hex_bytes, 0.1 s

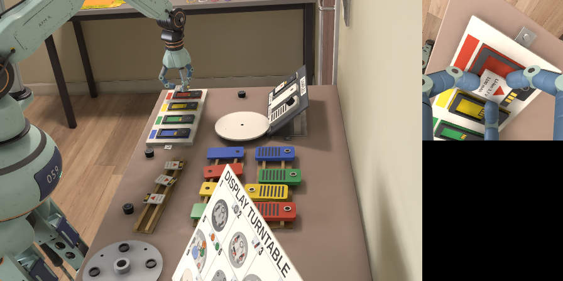R -179 756 1577, 0 100 -1, 99 0 -12, 35, tips 0 -24 132, 23 12 133, -23 12 133. Base. Camera 803, -5 53 85, 100 10 0

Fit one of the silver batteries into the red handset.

80E801804800800800DB0800800800800800800800800800800800800
